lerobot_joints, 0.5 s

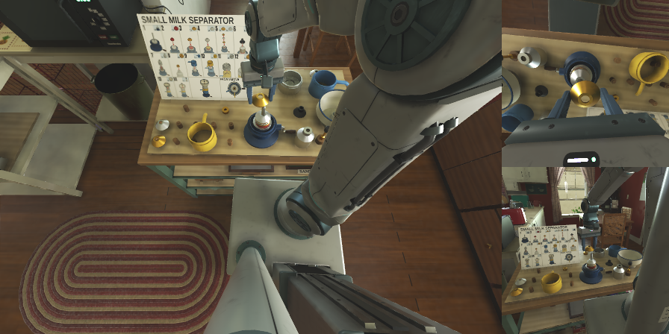R joints -45 4 -22 123 2 54 9, 396 144 220, 0 0 -100, -21 98 0, 56. Torso joints 453. Base. Head 3 69. Camera -21 152 678, 36 2 -93, 5 -100 0
{"j1.pos": -44.6, "j2.pos": 3.9, "j3.pos": -22.2, "j4.pos": 122.6, "j5.pos": 1.8, "j6.pos": 53.9, "j7.pos": 9.0, "grip.pos": 51, "t1.pos": 452.9, "forward.pos": 0.0, "left.pos": 0.0, "turn_left.pos": 0.0, "pan.pos": 3.0, "tilt.pos": 68.8}

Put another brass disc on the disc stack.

{"j1.pos": -43.4, "j2.pos": 3.7, "j3.pos": -23.0, "j4.pos": 124.1, "j5.pos": 1.5, "j6.pos": 52.8, "j7.pos": 7.3, "grip.pos": 47, "t1.pos": 452.9, "forward.pos": 0.0, "left.pos": 0.0, "turn_left.pos": 0.0, "pan.pos": 3.0, "tilt.pos": 68.8}
